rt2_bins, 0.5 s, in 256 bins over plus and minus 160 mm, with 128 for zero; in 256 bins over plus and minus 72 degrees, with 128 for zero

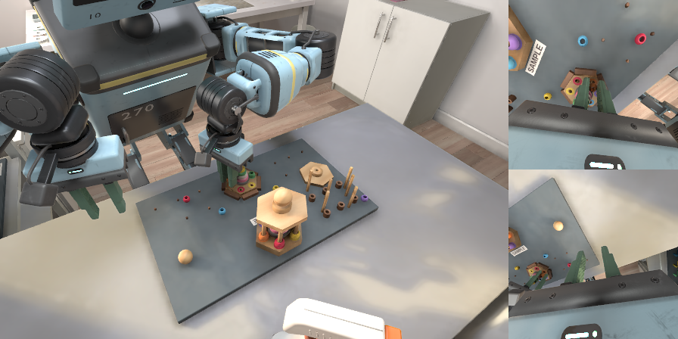R 485 -226 167, 0 0 -100, -34 -94 0, 30. L 463 19 54, 0 0 -100, -97 -26 0, 15. Base. Camera 850 -210 531, -56 44 -71, 62 79 1

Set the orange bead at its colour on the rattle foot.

0 128 128 128 128 128 128 185 128 128 119 128 128 128 233 128 128 128
